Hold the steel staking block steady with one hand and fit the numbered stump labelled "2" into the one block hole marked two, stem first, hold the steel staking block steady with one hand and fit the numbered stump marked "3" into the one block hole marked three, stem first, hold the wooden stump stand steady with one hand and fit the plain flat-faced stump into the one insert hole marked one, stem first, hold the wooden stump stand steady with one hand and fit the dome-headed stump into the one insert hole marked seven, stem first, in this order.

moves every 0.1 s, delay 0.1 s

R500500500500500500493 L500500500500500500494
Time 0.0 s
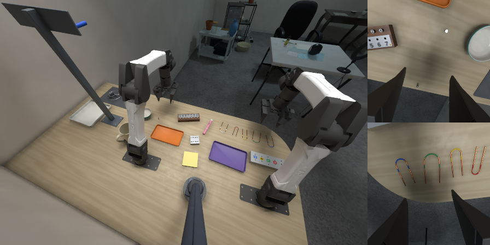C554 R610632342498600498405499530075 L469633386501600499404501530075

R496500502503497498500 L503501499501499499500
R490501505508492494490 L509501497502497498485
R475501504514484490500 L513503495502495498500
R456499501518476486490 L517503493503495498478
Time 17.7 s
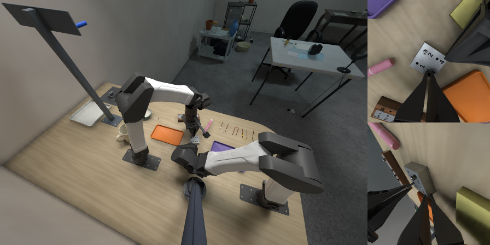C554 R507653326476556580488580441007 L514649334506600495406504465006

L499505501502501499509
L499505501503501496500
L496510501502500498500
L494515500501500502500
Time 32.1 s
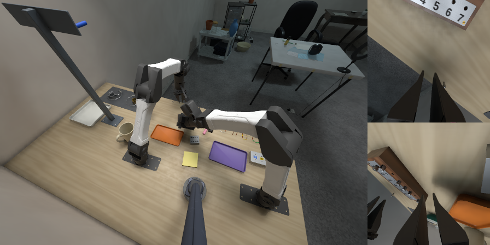C554 R505648357456576547472538412015 L491646402503599516402506480017

R518493501476523515500 L475504527504497501500
R517498502475522514500 L479507521503497501500
R515500506475522514500 L484507517503498501500
R515502509474522514500 L488506515
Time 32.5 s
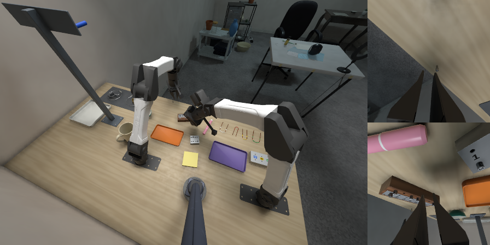C554 R511646358453581536441501419015 L483646409502598520403507476017

R516503511473522514500 L490508511501499501500
R516503512474522513500 L491510508
R515502516474523513500 L492506507503499501500
R513501519474523514500 L494504505503500501500
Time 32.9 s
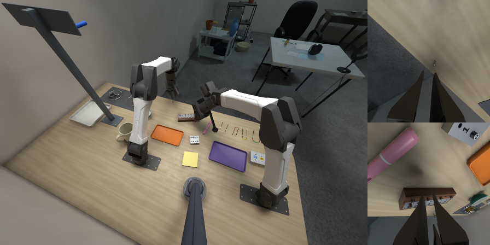C554 R517646362446581523424465446015 L481647412502598522403507475017

R511500523474523514500 L494508500500500501500
R511500526476522513500 L495510500499500501500
R511502530480520511500 L496510501499500502500
R511505531486516509500 L497509501
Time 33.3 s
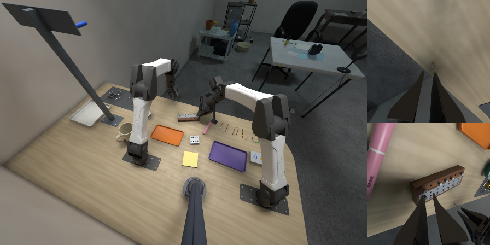C554 R521645373437576517422440484015 L480650411501598521403506475017

R508506521492510505500 L497509501
hold
hold
hold
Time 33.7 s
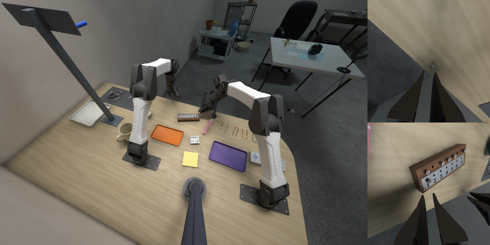C554 R523646378436574519424436493015 L480650412501598521403506475017

R501512501497499500500 L497509500499502502500
R500519503496498500500 L496509500498503504500
R497523501497498500500 L495513499
R495521499 L495515499497501503500
R497517499499500499500 L497515499497500502500
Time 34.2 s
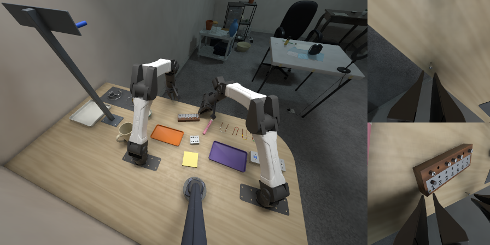C554 R522651379436575516423436493015 L479651411499598520403504477017

R498516497 L498515499497501502500
R500517493496500497500 L497511500
R502519490495499496497 L499508500499501502497
R503520489494500495500 L499506501499500501500
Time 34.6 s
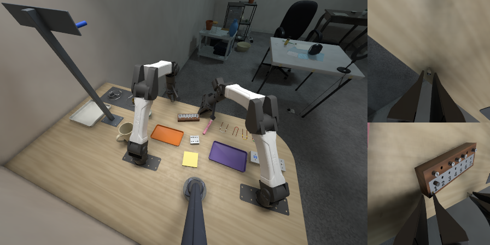C554 R522652379436575517424436492015 L479654411499598517403503477017

R503522489494500495497 L499505501499500501497
R503523489494500495497
R504523489 L499504501499500500497
hold
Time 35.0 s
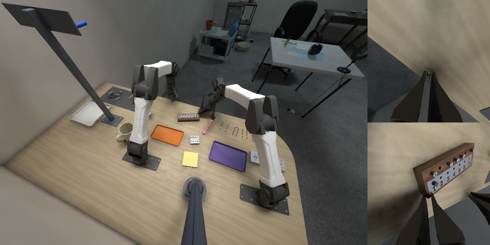C554 R521652379435574516424435493010 L479654411498598517403502477007

L500505501499500501497
L500505501
hold
L499504501
hold
L499505501499500500507
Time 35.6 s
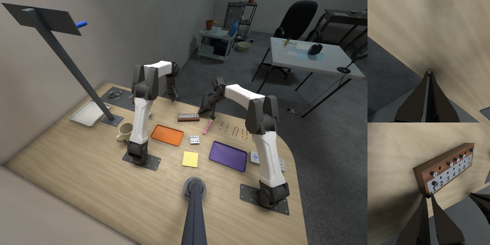C554 R521652379435574516424435493009 L479654411498599517403502477006

hold
hold
L500496499
L501487497500500500500
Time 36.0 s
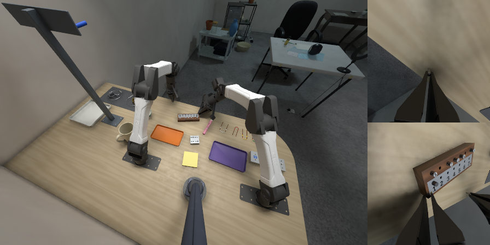C554 R521652379435574516424435493009 L479654410498599517403502477006

L503481491500500499500
L508476484
L516475474504500498500
L523479464506500497500
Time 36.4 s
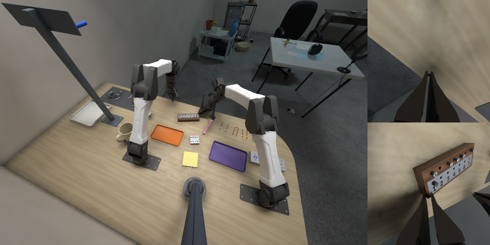C554 R521652379435574516424435493009 L481649405499599517403503477006

L523487453505500498500
L521494449503500499500
L517499448501501500500
L514501453501501500500
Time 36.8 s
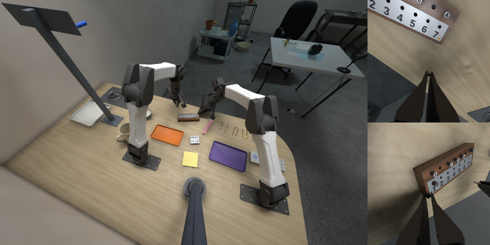C554 R521652379435574516424435493009 L490646385501598519402505479006

L510502462501502500500
L506502475
L504501487502501500500
hold
